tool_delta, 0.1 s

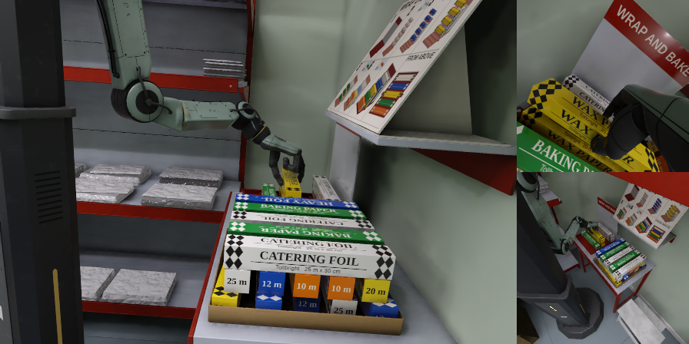R 126 312 1150, 22 98 0, 98 -22 -1, 25, tips 20 27 149, 19 87 150, 8 54 76, -13 51 68. Base. Camera 1210, 2 25 97, 100 -7 0

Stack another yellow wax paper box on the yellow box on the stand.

R499499508504501499484t501517497i503486498m500500500r500499500 B500500500
